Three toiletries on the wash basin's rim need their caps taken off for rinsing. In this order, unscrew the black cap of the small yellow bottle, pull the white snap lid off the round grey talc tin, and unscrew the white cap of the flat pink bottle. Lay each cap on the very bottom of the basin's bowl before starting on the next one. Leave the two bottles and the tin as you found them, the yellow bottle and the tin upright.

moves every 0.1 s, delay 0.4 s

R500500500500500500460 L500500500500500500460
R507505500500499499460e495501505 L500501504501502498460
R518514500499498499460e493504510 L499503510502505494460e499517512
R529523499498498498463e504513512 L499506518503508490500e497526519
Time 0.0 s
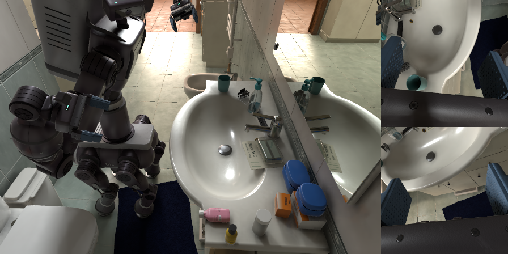C541 R438604382589543513497534406094e374665398 L491588531517552416409541508094e448547648

R537529499498497498500e520521512 L499508523504510488460e494531522
R542533498498496497500 L499508525505511486473e491532521
R544535496497496497500 L498508525506511485500e490532520
R544535495497496496500 L497508525506512485500
R544534492497496496500 L498508525506512486500
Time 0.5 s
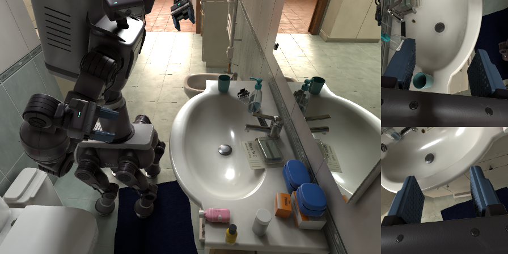C541 R449612381590541515501533405050e376669402 L491590537515553417416551518054e447556654

R543534489497496496500 L498508523505512486500
R543534487496496496500 L498508522505512486500
R542535485496495496500 L499509520505513486500
R542534482496495496500e530510506 L500508519505513486500
R540533477496495495500e531507502 L500508516505513486500
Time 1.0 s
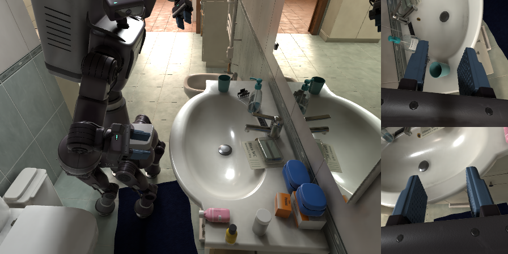C541 R469627379591537519509528405050e389679408 L490593549512558419435566537039e443569662

R539532474496495495500e530504498 L500508515505513486500
R536531469496495495500e527499493 L500508514505513486500
R534528465495495495500e528495488 L500508513504514487500
R530526460495495494500e528491483 L500508512504514487500
R526524455495495494500e528488478 L500508511504514487500
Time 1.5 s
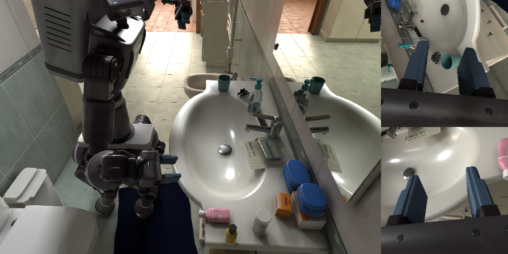C541 R492646369592530526521520404050e406684411 L490598559509562422466575556039e438583667

R522521451495495494500e528483473 L501508510504513487500
R518516448495495494500e528477469 L501508509504514487500
R513512446496495493500e526471466 L501508508504514486500
R508509446496496494500e525466464 L500508507504514486500
R510507457496497495500 L501508506504514487500e503508501
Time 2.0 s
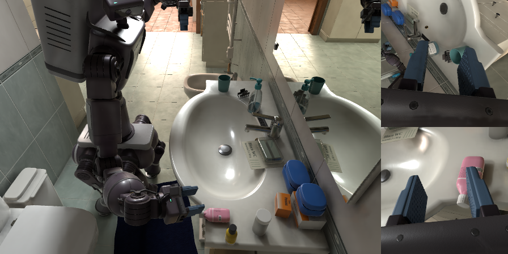C541 R506659349591524533532510406050e420680402 L490602565505566425499575566039e436590669

R515505474497498497500 L501508505504514488500
R515504489 L502506504503511491500
hold
hold
L499500500500500500500
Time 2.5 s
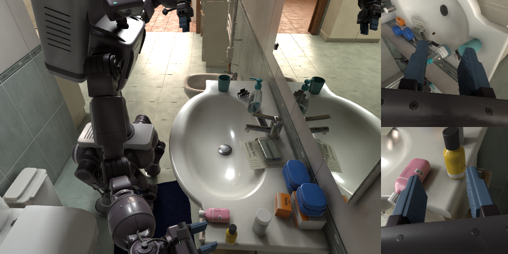C541 R513664328591517539539500408050e433665387 L490606569503570429532567567039e436594669

hold
hold
Le503508499
Le506515500
Le509520499
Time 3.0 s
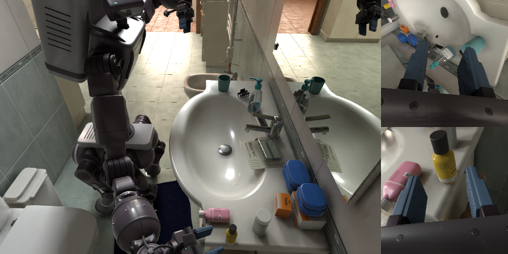C541 R515664327591517538539500408050e434664387 L490606570502571429538565566039e437594669

Le510521498
L500500499e511524498
Le512525497
Le512524496
hold
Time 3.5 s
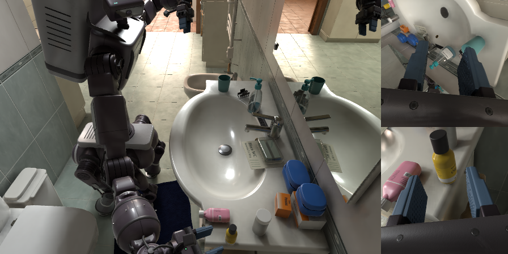C541 R515664327591517538539500408050e434664387 L490606570502571429538565566039e440601669

hold
hold
hold
hold
hold
